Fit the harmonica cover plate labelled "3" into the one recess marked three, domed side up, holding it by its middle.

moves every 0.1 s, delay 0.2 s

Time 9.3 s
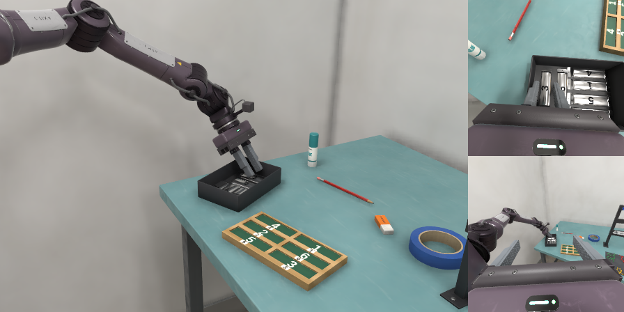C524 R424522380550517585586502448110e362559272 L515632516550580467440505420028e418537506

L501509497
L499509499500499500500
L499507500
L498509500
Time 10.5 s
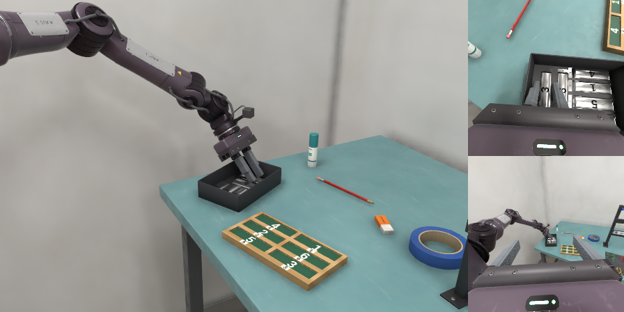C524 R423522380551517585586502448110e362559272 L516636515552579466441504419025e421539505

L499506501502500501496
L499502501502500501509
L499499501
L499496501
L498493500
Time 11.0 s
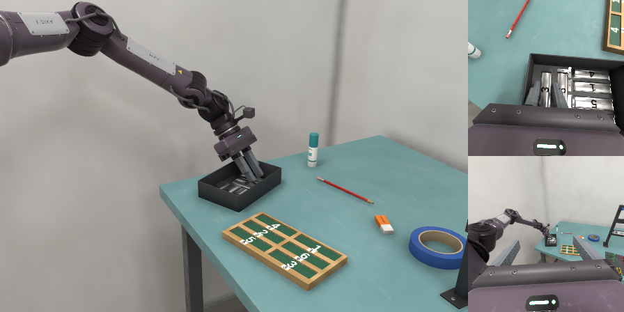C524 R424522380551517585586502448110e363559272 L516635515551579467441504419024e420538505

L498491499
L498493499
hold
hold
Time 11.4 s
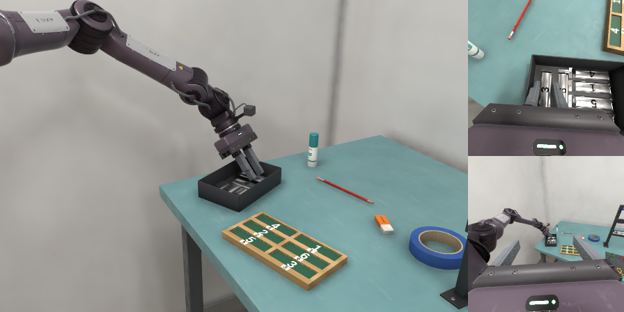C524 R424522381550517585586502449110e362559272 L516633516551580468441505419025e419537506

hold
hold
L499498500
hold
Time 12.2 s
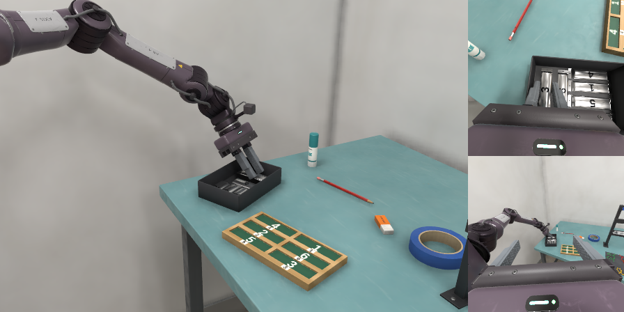C524 R424522380550517585586502448110e362559272 L516633516551580468441505419025e419537506

L491498490
L490498489
L490499488
L489499487
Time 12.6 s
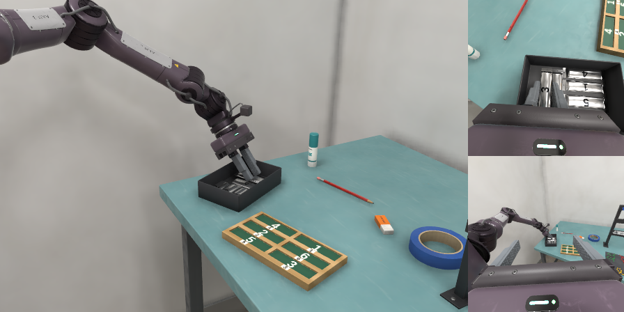C524 R424522380550517585586502449110e362559272 L513633512551580468441505419025e415535508

L489499487
L489499488
L489499488
L490499488
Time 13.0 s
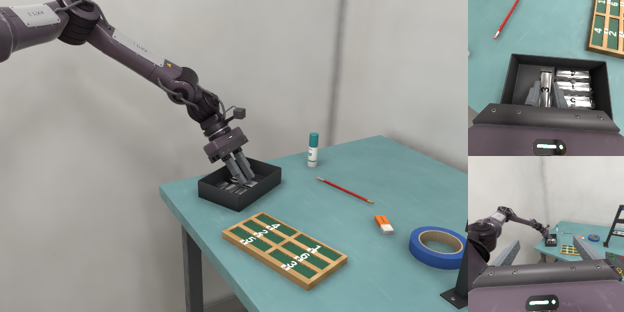C524 R424522380550517585586502449110e362559272 L509633507551580468441505419025e411533509

L492500490
L494501493
L496501496501500500500
L497500499502500499500
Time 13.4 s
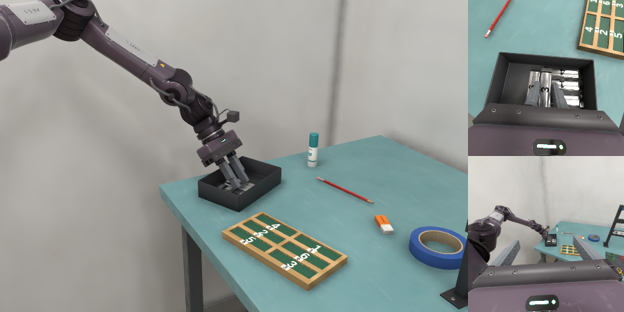C524 R424522380550517585586502449110e362559272 L505634502551580468441505419025e409531510

L498500499503500498500
L499500500503500497500
L499500500502500498500
L498500499502500499500
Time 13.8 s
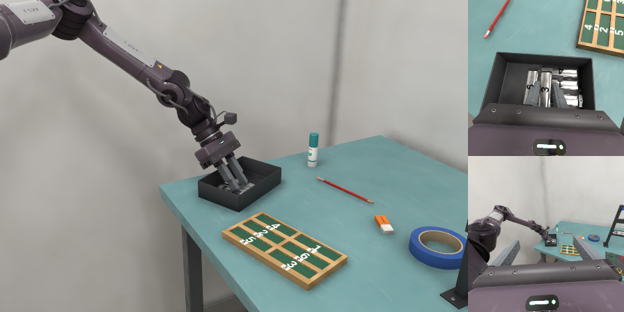C524 R424522380550517585586502448110e362559272 L505634502553579471441510420025e408531511

hold
hold
L499491500
L499482500
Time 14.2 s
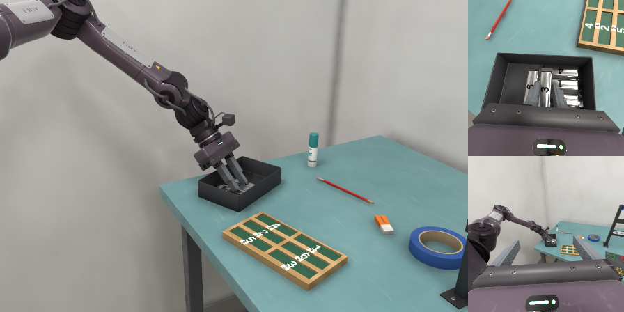C524 R424522380550517585586502448110e362559272 L505634502554579472441512420025e408530511

L499473499e486495504
L499468497e485497504
L501471491499501500500e491497502
L505478483
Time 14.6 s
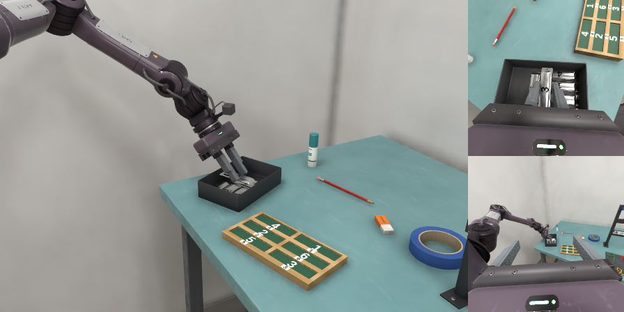C524 R424522380550517585586502449110e362559272 L505624502554579472441512420025e402528512

L509489469499502501500
L513496457499503502500
L515499450499504502500
L515500448499504501500
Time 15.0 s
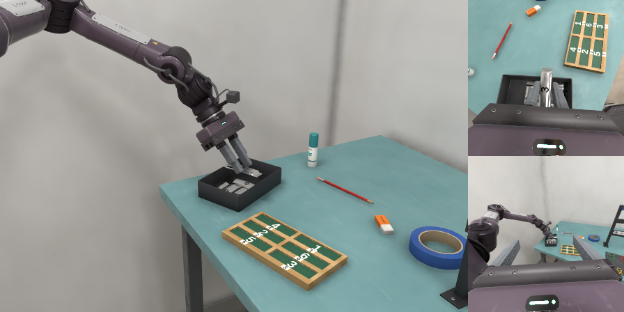C524 R424522380551517585586502448110e362559272 L509618489552580469439509421025e404529512

L514500448498503500500
L514500448498503501500
L515499448498504501500
L515500448499504501500
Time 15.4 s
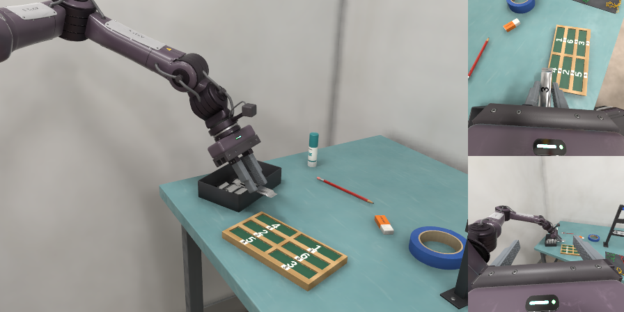C524 R424522380550517585586502448110e362559272 L516619466549580464434506425025e415533508

L515500448499503501500
L515500448499503501500
L514500449498504501500
L513502451498504501500e530509475
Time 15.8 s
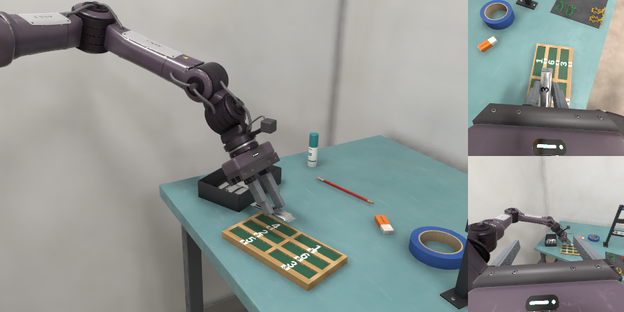C524 R424522380551517585586502448110e362559272 L524620443545580460430503428025e427539501

L511505460
L508509470500502500500
L503516484
L500519494
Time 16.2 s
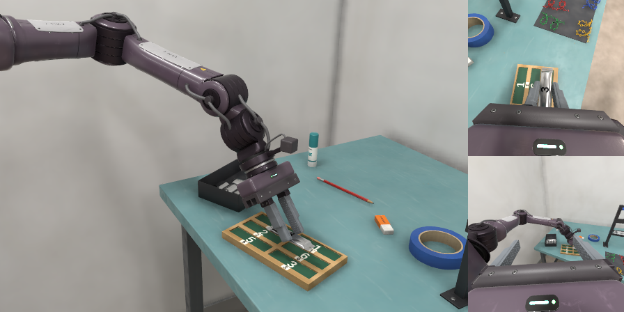C524 R424522380551517585586502448110e363559272 L529623425542580457427501432025e438543491

L499515500
L498509500
L499505500
L499504499
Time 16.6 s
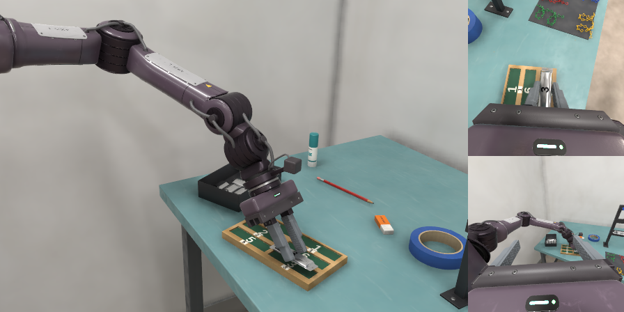C524 R424522381550517585586502448110e363559272 L529630423541580457427501432025e439545489

L498502499
L498500500
hold
hold
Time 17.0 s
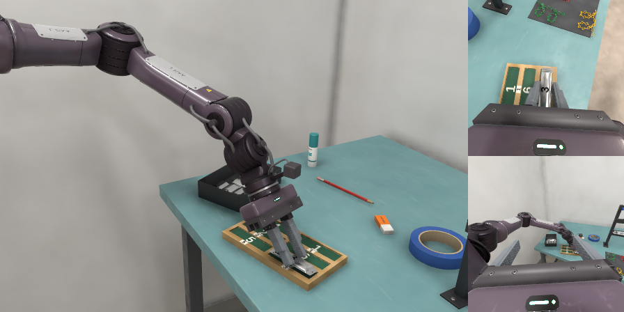C524 R424522380551517585586502448110e363559272 L529631423542580457427501432025e440546488

hold
L499500500
L499501501
L498502501
L498501501
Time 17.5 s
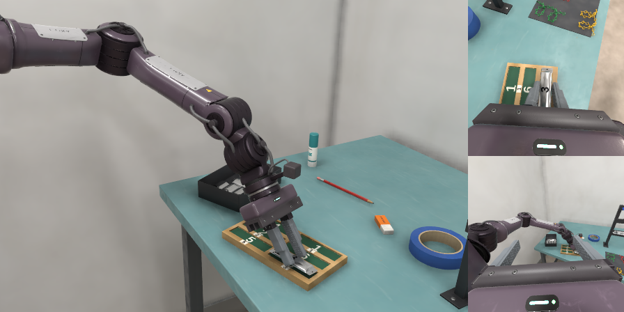C524 R424522380550517585586502448110e363559272 L529632424542580457427501432025e440546488

L499500500
hold
hold
hold
hold
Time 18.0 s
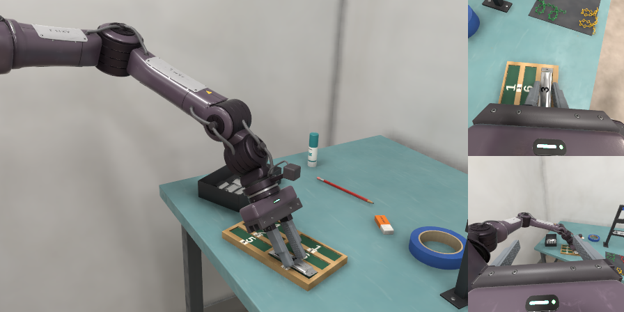C524 R424522380550517585586502448110e363559272 L529632424542580457427501432025e440546488

hold
hold
L498499500500500500510
L498499500500500500505
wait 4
L498494500500500500510
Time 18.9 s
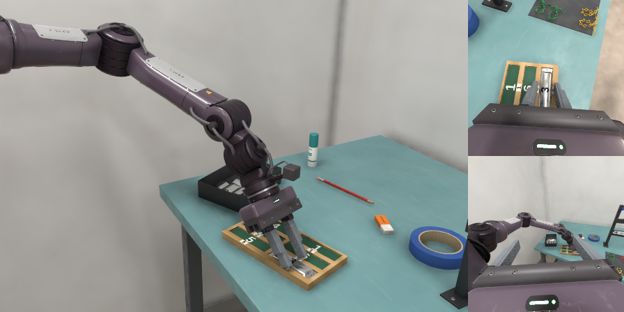C524 R424522380550517585586502448110e363559272 L529633424541580457427501432030e440546488

L496486502
L494478505500500500540
L491472509
L488468511
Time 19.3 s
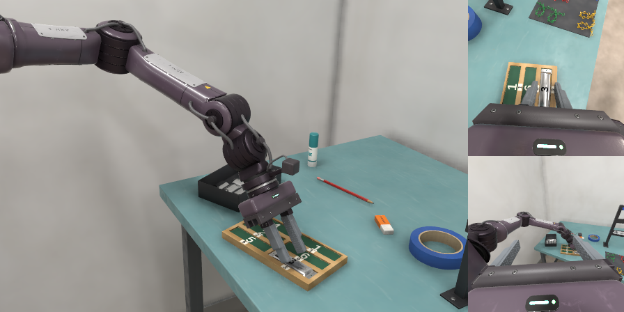C524 R424522380550517585586502449110e363559272 L528627425541580457427501432048e438544491

L487466512
L489471511
L492480507
L495489503
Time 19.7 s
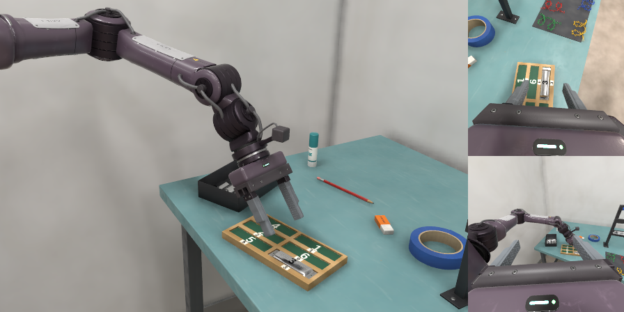C524 R423522381550517585586502449110e363559272 L523614430542580457427501432070e431539498

hold
hold
hold
hold
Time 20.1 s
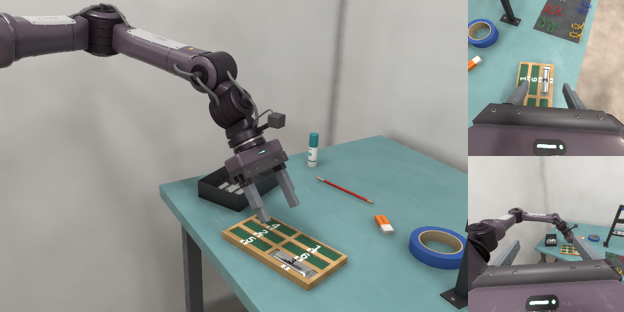C524 R424522380550517585586502448110e362559272 L523611431541580457427501432070e430538499

hold
hold
hold
hold
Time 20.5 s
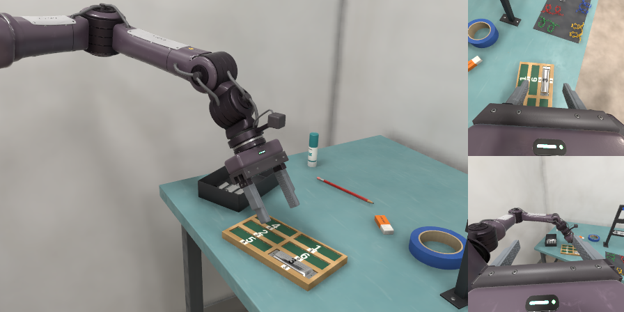C524 R424522380550517585586502448110e363559272 L522611431541580457427501432070e430538499

hold
hold
hold
hold
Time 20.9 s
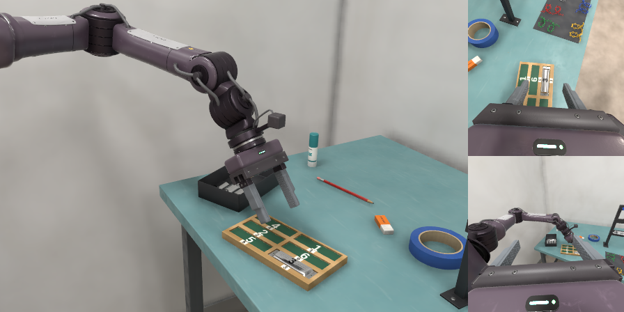C524 R424522380550517585586502448110e363559272 L522611431541580457427501432070e430538499

done
